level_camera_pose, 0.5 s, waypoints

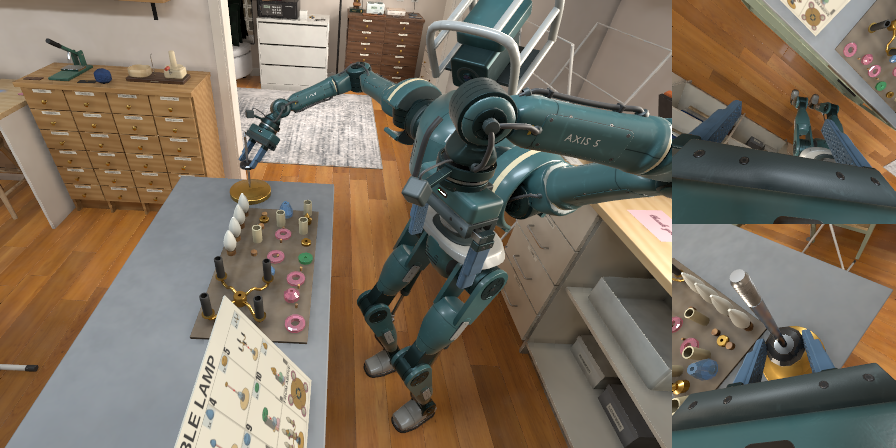R -261 634 1124, -49 70 -52, -73 0 68, 49. L 170 361 407, 0 100 0, -40 0 92, 110. Base. Camera 763, 3 62 79, 100 -5 0
R435659531451570448427500568049 L543590352500600500460500592110 B500500500

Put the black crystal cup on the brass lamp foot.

R435676531451570449428500569039
